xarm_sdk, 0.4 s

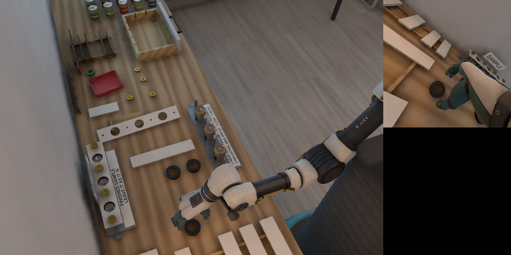R 640 -174 57, 2 0 -100, 100 -1 2, 74, tips 15 2 124, 23 91 125, 7 91 126, -10 41 66, -21 39 60. Base. Camera 797 242 1158, -21 -56 -80, -94 35 0
arm.set_servo_cartesian([639.7, -173.8, 57.4, 179.0, 0.0, 89.7])
arm.set_gripper_position(652)
arm.move_thumb(15.1, 2.5, 124.5)
arm.move_index(23.4, 90.8, 125.3)
arm.move_middle(6.6, 91.4, 125.6)
arm.move_ring(-10.2, 40.6, 66.1)
arm.move_little(-21.1, 39.0, 59.8)
base.move(0.0, 0.0, 0.0)

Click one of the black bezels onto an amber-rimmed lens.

arm.set_servo_cartesian([639.5, -174.2, 30.4, 179.0, 0.0, 89.7])
arm.set_gripper_position(563)
arm.move_thumb(15.1, 7.5, 124.5)
arm.move_index(23.4, 85.9, 125.3)
arm.move_middle(6.6, 86.4, 125.6)
arm.move_ring(-10.2, 40.5, 65.8)
arm.move_little(-21.5, 38.8, 59.8)
